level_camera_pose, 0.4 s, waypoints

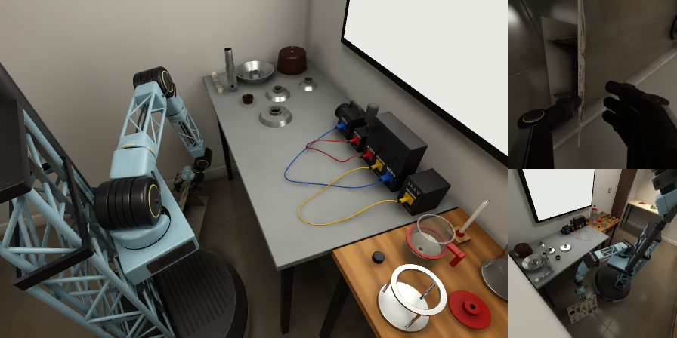R -461 1219 1052, -53 84 4, -84 -54 6, 39, tips 0 -32 175, 30 31 177, 0 31 178, -30 31 178. Base. Camera 1562, -4 72 69, 100 6 0
R385805513447584504416446506039t500500500i500500500m500500500r500500500 B500500500

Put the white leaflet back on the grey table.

R386816513447585504416447506042t500498501i500501500m500501500r500501500
